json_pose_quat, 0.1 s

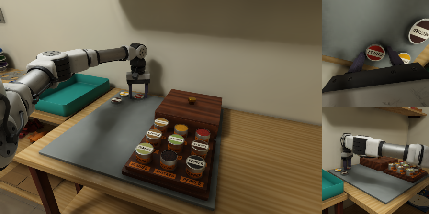R 902 7 887, 0 -1 -100, -51 86 -1, 65. Base. Camera 104 -367 1302, 84 26 -48, 32 -94 5
{"arm": {"position": [0.902, 0.007, 0.887], "rotation": [0.002, 0.263, -0.965, 0.003], "gripper": 0.065}, "base": [0.000, 0.000, 0.000]}

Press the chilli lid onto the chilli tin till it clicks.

{"arm": {"position": [0.902, 0.006, 0.885], "rotation": [0.002, 0.265, -0.964, 0.004], "gripper": 0.035}}
